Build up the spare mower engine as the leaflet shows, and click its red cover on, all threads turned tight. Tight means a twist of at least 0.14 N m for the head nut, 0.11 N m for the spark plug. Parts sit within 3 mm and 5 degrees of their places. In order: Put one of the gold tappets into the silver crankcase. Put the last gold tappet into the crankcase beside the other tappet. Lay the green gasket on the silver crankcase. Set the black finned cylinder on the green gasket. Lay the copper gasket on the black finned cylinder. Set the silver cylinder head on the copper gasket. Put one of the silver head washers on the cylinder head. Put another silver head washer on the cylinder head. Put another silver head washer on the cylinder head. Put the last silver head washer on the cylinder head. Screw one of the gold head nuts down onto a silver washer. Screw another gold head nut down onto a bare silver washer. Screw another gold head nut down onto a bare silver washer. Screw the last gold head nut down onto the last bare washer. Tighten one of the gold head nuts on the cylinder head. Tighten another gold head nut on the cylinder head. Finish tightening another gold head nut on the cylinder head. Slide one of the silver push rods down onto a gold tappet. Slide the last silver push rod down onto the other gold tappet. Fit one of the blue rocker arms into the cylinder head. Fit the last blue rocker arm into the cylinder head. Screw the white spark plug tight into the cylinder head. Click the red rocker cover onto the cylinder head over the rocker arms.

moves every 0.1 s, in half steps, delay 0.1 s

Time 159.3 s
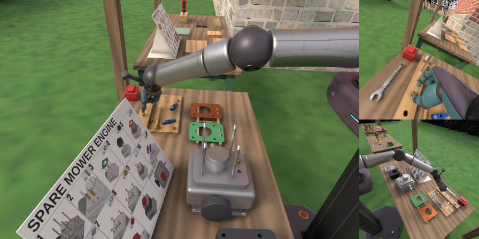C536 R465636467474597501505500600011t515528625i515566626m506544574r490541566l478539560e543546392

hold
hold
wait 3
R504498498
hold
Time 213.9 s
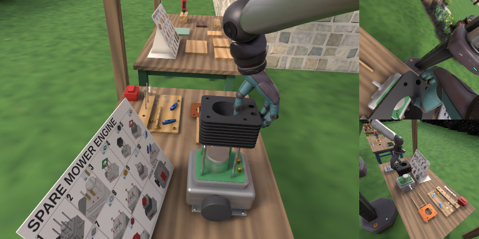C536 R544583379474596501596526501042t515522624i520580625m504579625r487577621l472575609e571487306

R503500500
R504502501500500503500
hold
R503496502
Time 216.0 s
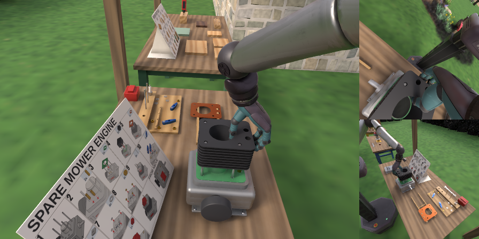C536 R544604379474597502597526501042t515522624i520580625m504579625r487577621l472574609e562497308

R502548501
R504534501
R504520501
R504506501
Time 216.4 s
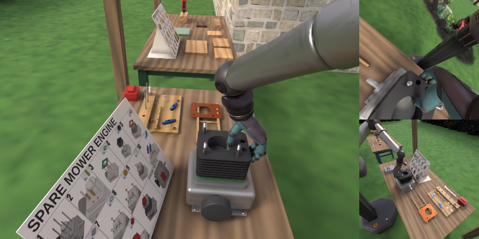C536 R544613378474597502597526501042t515522624i520580625m504579625r487577621l472574609e558503310

hold
hold
hold
R502500501500500500500t503540484i500477496m501485497r501493499
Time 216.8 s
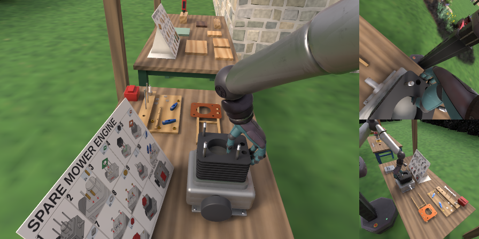C536 R544615378474597502597526501042t515522624i520580625m504579625r487577621l472574609e558504310

Rt501515496i500492499m500495499r500498500
Rt500496500i500504500m500502500r500503500l500501500
Rt500495500i501507500m499505500r500506500l500504500
Rt499494500i501508501m500507501r500507500l500506500
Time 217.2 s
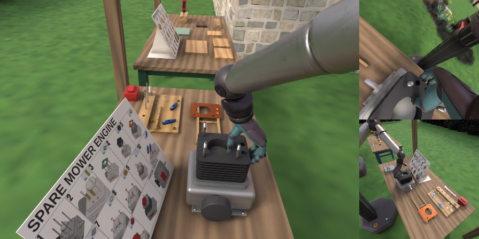C536 R545614379475597502597525502043t515522624i519580625m504579625r487577621l473574609e558504310

Rt500486499i501507500m500507500r500507500l500510500
R503500500t500490500i501502500m500502500r500502500
Rt500494500i501497500m500498500r501500500
R503496500t500500501i501495500
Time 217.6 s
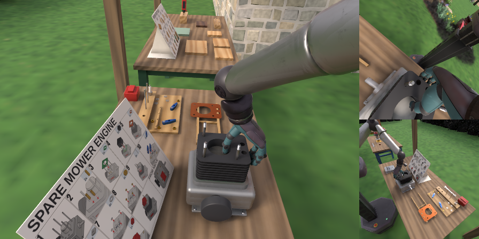C536 R544615379474597502597526501060t515511624i520587625m504586625r487584621l473584609e558504310

R502486501t500502500
R502472501
R502446501
R503422502
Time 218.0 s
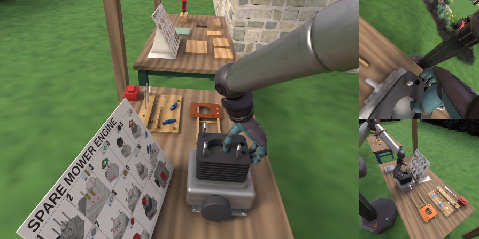C536 R544613378474597502597526501056t515511624i521583625m504583626r488583621l473585609e558503310

R503398502
R502384501
R502392501
R502410501
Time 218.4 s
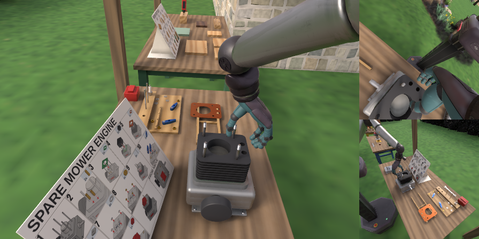C536 R544597378474597502597526501056t515511624i521582625m504583626r488583621l473585609e564494308

R502442501
hold
hold
hold
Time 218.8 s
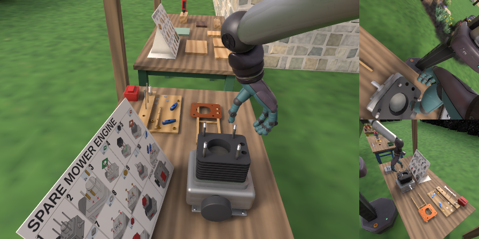C536 R544588378474597502597526501056t515511624i521582625m504583626r488583621l473585609e569488307

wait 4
R503500502
hold
hold
B501496500
B503486500
B505472500
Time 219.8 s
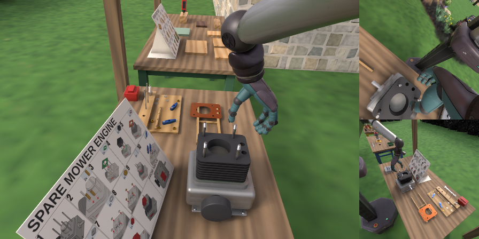C536 R544588379474597502597526501056t515511624i521582625m504583626r488583621l473585609e569488308

B508459501
B510448501
B512441501
B512439500
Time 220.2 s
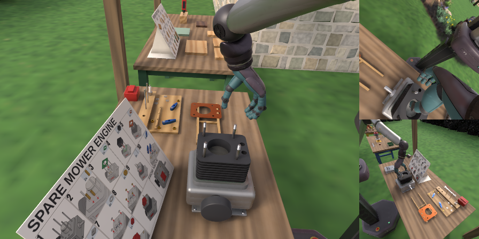C536 R542588398474597502597526502056t515511624i521582625m504583626r488583621l473585609e567488324

B512441500
B511447500
B509456501
B507468501
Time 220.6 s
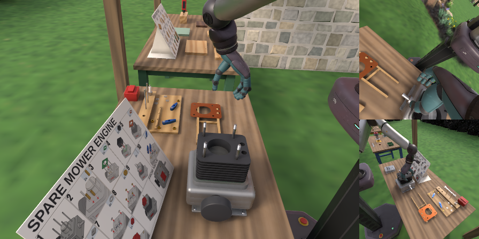C536 R538588420474597502597526502056t515511624i521582625m504583626r488583621l473585609e563488348

B504481500
hold
hold
hold
